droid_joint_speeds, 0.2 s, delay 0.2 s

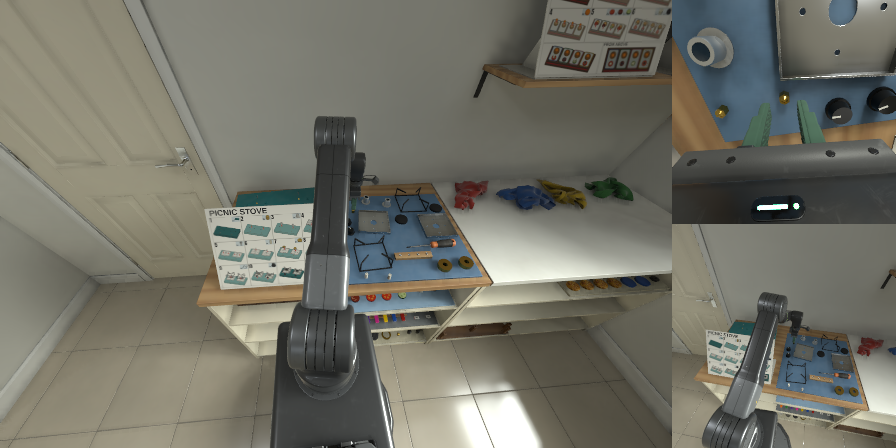R joints 10 67 54 0 59 -93, 701 -178 60, 1 0 -100, -99 13 -1, 30. Torso joints 536. Base. Head -6 46. Camera -87 -10 759, 69 -7 -72, -11 -99 0

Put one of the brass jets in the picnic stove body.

[0.00, 0.10, -0.01, 0.00, -0.09, 0.00, 0.73, 0.000, 0.000, 0.000, 0.00, 0.00, 0.00]
